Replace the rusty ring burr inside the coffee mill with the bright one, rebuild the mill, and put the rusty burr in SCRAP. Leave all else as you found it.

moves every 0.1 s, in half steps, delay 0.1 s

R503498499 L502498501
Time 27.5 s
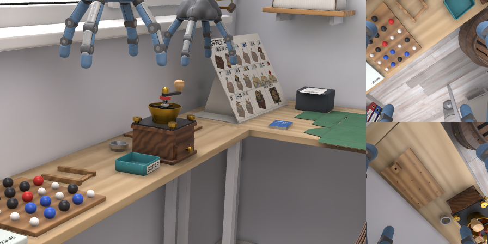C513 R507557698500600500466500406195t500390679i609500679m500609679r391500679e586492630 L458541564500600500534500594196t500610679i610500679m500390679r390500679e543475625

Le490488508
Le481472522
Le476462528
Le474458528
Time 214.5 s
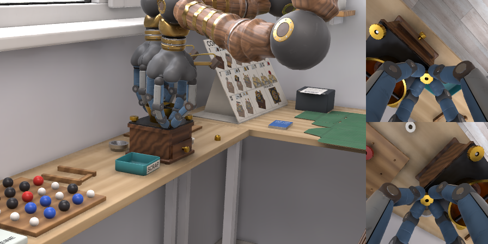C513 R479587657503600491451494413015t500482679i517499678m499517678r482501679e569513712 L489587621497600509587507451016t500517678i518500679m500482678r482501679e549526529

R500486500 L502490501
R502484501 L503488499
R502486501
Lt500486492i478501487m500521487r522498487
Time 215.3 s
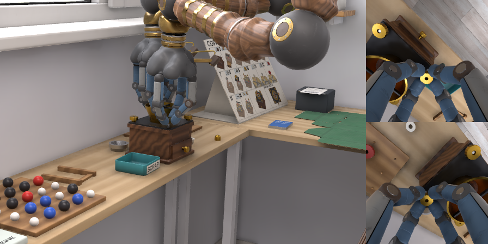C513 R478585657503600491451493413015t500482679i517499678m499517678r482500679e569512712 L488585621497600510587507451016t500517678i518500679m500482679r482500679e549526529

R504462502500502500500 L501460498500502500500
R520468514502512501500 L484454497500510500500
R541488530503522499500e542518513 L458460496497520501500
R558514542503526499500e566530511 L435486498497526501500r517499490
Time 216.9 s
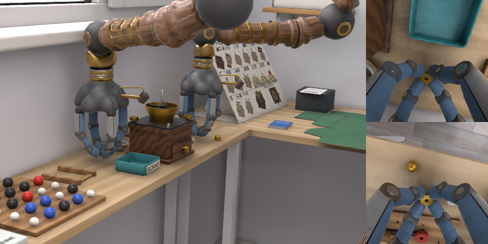C513 R510610682499600495414497449015t500482679i517499678m499517678r482500679e612528711 L447610618502600505550504414015t500517678i518500679m500482678r483500678e514510541

hold
hold
hold
hold
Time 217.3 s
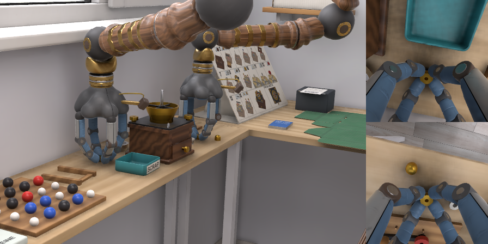C513 R511611682499600496414497449015t500482679i517499678m499517678r482500679e612528711 L448611618501600505551504414015t500517678i518500679m500482678r483500678e515510541

Rt499511494i486501492m501486492r516497491 Lt500490494i484500491m499516491r515499491
Rt500503499i496500498m500496498r504499498 Lt500498499i496500498m500504498r504500498
Rt500499500i501500500m500501500r499500500 L502498501t500501500i501500500m500499500r499500500
Rt500499500i501500500m500501500r499500500 Lt500501500i501500500m500499500r499500500
Rt500498499i502500499m500502499r499500499 Lt500502500i502500500m500498500r499500500
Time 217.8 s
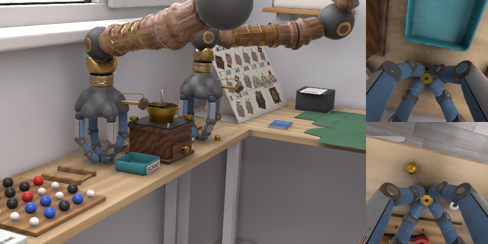C513 R510611682499600496414497449019t500480680i519499679m499519679r480500679e612528711 L447611618501600505551504414019t500518679i520500679m500480679r481500679e515510541

Rt500498499i502500499m500502499r498500499 Lt500502499i502500499m500498499r498500499
Rt500495500i505500500m500505500r495500500 Lt500505499i504500499m500495499r496500499
Rt500496500r496500500 Lt500504500m500496500r496500500
Rm501503501 Lm500498500
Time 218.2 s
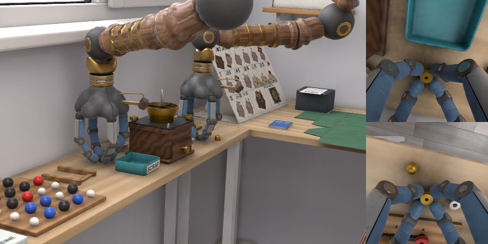C513 R510611682499600496414497449026t500477679i522499678m499522678r477500679e612528711 L447611618501600505551504414026t500522678i523500678m500477678r478500678e515510541

Lm500500501
Ri500501500
Rt500501500
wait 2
R501474498 L503474499
R500446496500504500500t500503500i498500500m500497500r503500500 L505448498t500497500i498500500m500503500r503500500
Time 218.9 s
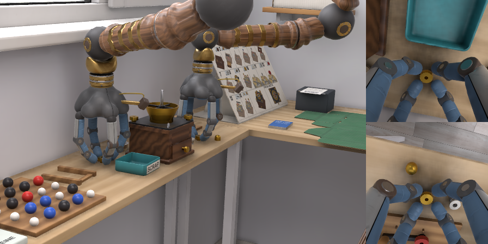C513 R510609682499600495414497449028t500476679i524500679m500524679r476500679e612528711 L448609618501600505551504414028t500524679i524500678m500476679r476500679e515510540

R500434480497514503500t500505500i495500500m500495500r505500500 L526438488501506498500t500495500i496500500m500506500r505500500
R496432461496524505500t500505500 L549440479502514496500t500495500e518502451
R493432444495530506500t500506500i495500500m500495500r505500500 L558434480504522495500t500495500i496500500m500506499r505500500e515498448
R491434430493532506500t500506500i495500500m500495500r505500500 L554424488505530494500t500495500i496500500m500506499r505500500
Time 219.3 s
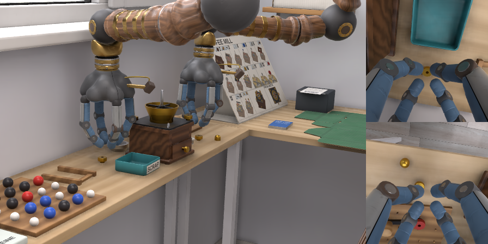C513 R509594674494600493407492464018t500482679i520500679m500519679r480500679e614530706 L456595615503600507542505409017t500519679i521500679m500482679r481500679e519511529

R488436426493532506500t500506500i495500500m500495500r505500500 L544418505509540491500t500495500i496500500m500506500r505500500
R486440425493532506500t500506500i495500500m500494500r506500500 L535420525510546489500t500495500i495500500m500505500r506500500
R486442425491532505500t500506500i495500500m500494500r506500500 L521428549511546490500t500495500i495500500m500505500r506500500
R489444429489532504500t500506500i495500500m500494500r506500500 L510438564512544492500t500495500i495500500m500506500r506500500
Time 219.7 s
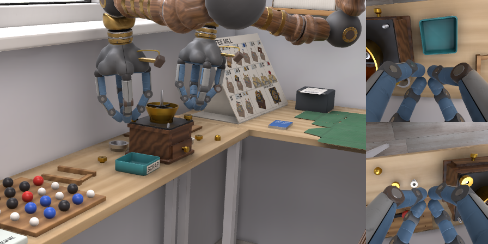C513 R506582659489599490402488486007t500488679i515500679m500514679r485500679e612534691 L463580619510599511515510402007t500513679i517500679m500487679r486500679e514506526

R493454439491530505500t500505499i494500499m500494499r506500499 L503460565510534493500t500494500i495500500m500506500r507500499
R496466452491528505500i493500499m500493499r508499499e501504461 L501480555506522496500t500494499i494500500m500506499r507500499e461476541
R499480473494518504500i492500499e500500487 L500490533i494500499
Rt500506497i493500496m500493496r508499496 L502496510i492500499
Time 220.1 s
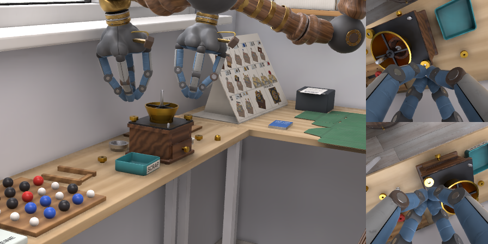C513 R503572646483598486402485510002t500490681i513500681m500511681r488500682e612535681 L463572632517598514493516401002t500510681i513500681m501489681r488500682e506501533

Rt500508497i492500495m500491495r509500495 L504498502502500501500t500494497i493500496m499508496r509500495
Rt500507497m500492495 Lt500493496i492500495m499510495r510500494
Rt500507497i492500496m500492496r509500495 Lr510500495
Lm500510495r510500495
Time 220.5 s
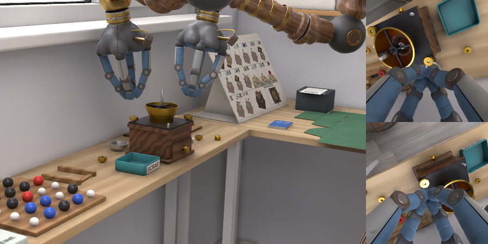C513 R503572646483597486402484510000t500491681i513501681m500511681r488501681e612535681 L464572632517597515493516402000t500510680i513500680m500490681r489500681e507501533

Rt500506496i493500496r508500495 Lm500509495
R505500503t500505497m500492496
hold
Rt500505497 Li493499496r509499495
Lm500508495
